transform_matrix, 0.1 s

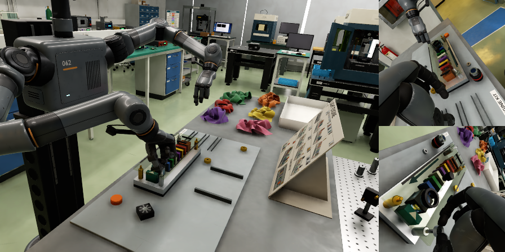R 546 -103 105, 35 -8 -93, -5 99 -10, 3, tips 17 31 108, 25 58 109, 6 44 65, -13 42 58. L 467 319 188, 0 0 -100, -18 98 0, 14, tips 17 -25 124, 25 -67 124, 6 -44 75, -13 -40 66. Base. Camera 888 -692 545, -38 83 -40, 89 44 7
right matrix: -0.936 -0.047 0.348 0.546 -0.078 0.994 -0.075 -0.103 -0.343 -0.098 -0.934 0.105; gripper: 0.003; thumb: 0.017 0.031 0.108; index: 0.025 0.058 0.109; middle: 0.006 0.044 0.065; ring: -0.013 0.042 0.058
left matrix: -0.984 -0.176 0.000 0.467 -0.176 0.984 -0.002 0.319 0.000 -0.002 -1.000 0.188; gripper: 0.014; thumb: 0.017 -0.025 0.124; index: 0.025 -0.067 0.124; middle: 0.006 -0.044 0.075; ring: -0.013 -0.040 0.066
base: 0.000 0.000 0.000

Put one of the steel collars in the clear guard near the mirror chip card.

right matrix: -0.936 -0.047 0.348 0.546 -0.081 0.993 -0.084 -0.103 -0.342 -0.107 -0.934 0.100; gripper: 0.001; thumb: 0.018 0.036 0.106; index: 0.025 0.055 0.108; middle: 0.006 0.044 0.066; ring: -0.013 0.042 0.059
